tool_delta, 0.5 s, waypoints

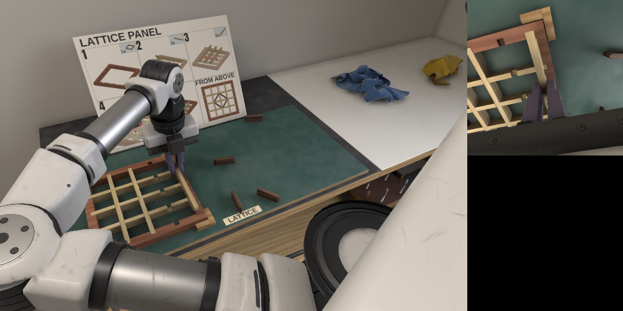R -125 504 517, 1 100 0, 90 -1 44, 8. Camera 567, 1 67 74, 100 -2 0

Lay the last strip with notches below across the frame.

R502455504501501501492
